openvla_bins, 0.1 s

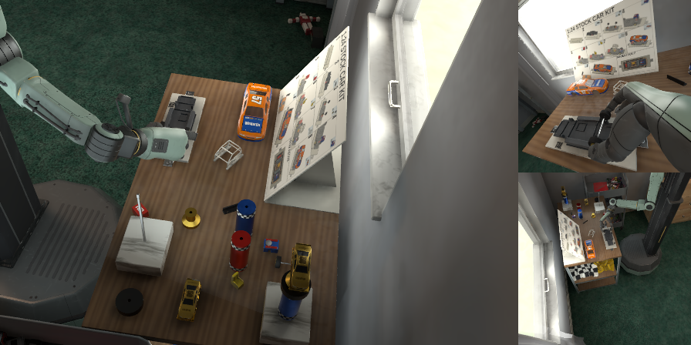R -222 -110 1382, -3 -24 97, 97 23 8, 49, tips 19 8 149, 19 99 150, 8 54 76, -14 51 68. Camera 1850, 9 -63 -77

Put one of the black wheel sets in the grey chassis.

127 129 129 127 133 123 76 128 128 128 128 128 128 128 128 128 128 128 128
